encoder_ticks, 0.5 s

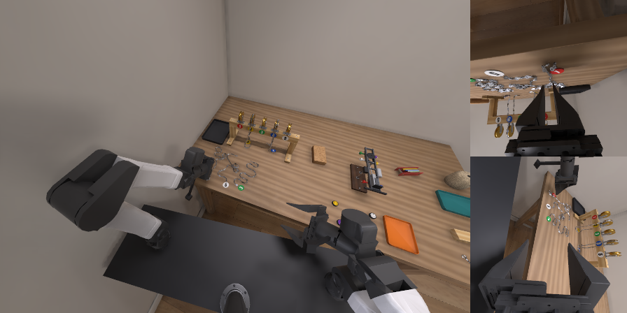R joints 20 -65 169 25 60 113, 210 -119 960, 47 70 -54, 80 -7 60, 75. L joints 14 -3 155 -19 93 1, 377 225 840, 73 -14 -67, 20 98 1, 16. Camera 26 16 1497, 58 13 -81, 22 -98 0
2271,1314,3965,2328,2733,3331,75,2212,2011,3808,1831,3102,2063,16

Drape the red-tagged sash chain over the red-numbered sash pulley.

2271,1314,3965,2328,2733,3331,75,2195,1992,3636,2029,3092,2054,28
